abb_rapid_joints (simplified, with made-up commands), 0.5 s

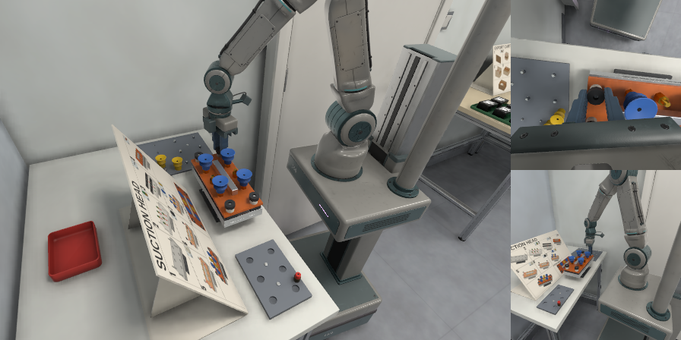R joints 7 14 -13 128 5 38 136, 413 -119 110, 0 0 -100, -35 94 0, 26. Torso joints 527. Base. Camera 586 591 621, -30 -72 -63, -94 33 7
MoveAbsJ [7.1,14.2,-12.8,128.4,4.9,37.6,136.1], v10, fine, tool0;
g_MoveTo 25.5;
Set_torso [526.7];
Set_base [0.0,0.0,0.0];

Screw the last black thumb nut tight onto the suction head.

MoveAbsJ [10.8,14.0,-8.6,128.4,3.3,37.5,114.5], v40, fine, tool0;
g_MoveTo 40.5;
Set_base [0.0,0.1,0.0];
